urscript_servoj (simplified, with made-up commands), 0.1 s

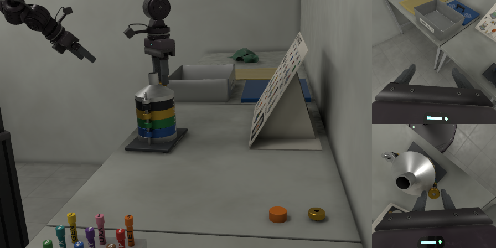R joints 71 36 -97 104 -77 -19 172, 396 -119 171, -1 0 -100, 25 97 -1, 37. L joints -17 87 -46 134 22 -37 -115, 375 257 211, 70 -12 -70, -17 -99 0, 95. Torso joints 905. Base. Camera -447 -1127 438, 65 70 -30, 72 -69 -5
right: servoj([1.2456, 0.6272, -1.6868, 1.8213, -1.3379, -0.3278, 2.9952])
right: rq_move(170)
left: servoj([-0.2891, 1.5164, -0.8022, 2.3443, 0.3764, -0.6390, -2.0002])
left: rq_move(36)
set_torso([0.905])
set_base([0.000, 0.000, 0.0000])

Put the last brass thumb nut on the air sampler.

right: servoj([1.2615, 0.6245, -1.6953, 1.8274, -1.3403, -0.3166, 2.9626])
left: servoj([-0.2895, 1.5149, -0.8027, 2.3431, 0.3771, -0.6383, -2.0017])
set_base([0.000, 0.000, 0.0002])
